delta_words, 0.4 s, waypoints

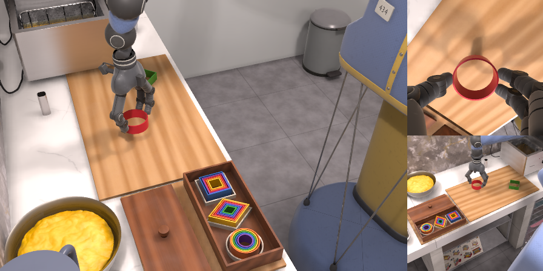R -194 853 1037, 3 100 1, 47 -2 88, 71, tips 0 -48 177, 15 46 178, -15 45 178. Base. Camera 958, 0 67 75, 100 0 0

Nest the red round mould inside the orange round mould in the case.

R right 89 near 116 tipnear 1 tipright 1 close 14t500504500i500496500m500497500 B500500500
